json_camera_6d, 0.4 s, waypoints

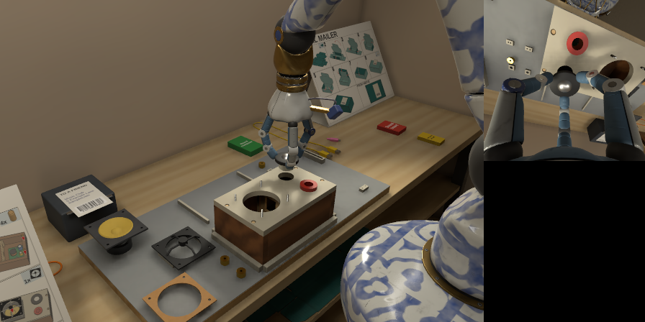R 95 -11 883, 0 87 49, -84 27 -48, 43, tips 0 -29 147, 26 15 146, -25 15 146. Base. Camera 584, 0 -87 -49
{"arm": {"position": [0.095, -0.011, 0.883], "rotation": [0.547, 0.410, -0.730, -0.837, 0.268, -0.477], "gripper": 0.043, "thumb": [0.000, -0.029, 0.147], "index": [0.026, 0.015, 0.146], "middle": [-0.025, 0.015, 0.146]}, "base": [0.000, 0.000, 0.000]}

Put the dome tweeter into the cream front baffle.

{"arm": {"position": [0.096, 0.000, 0.889], "rotation": [0.547, 0.410, -0.730, -0.837, 0.270, -0.476], "gripper": 0.028, "thumb": [0.000, -0.013, 0.141], "index": [0.007, 0.003, 0.137], "middle": [-0.007, 0.003, 0.138]}, "base": [0.000, 0.000, 0.000]}
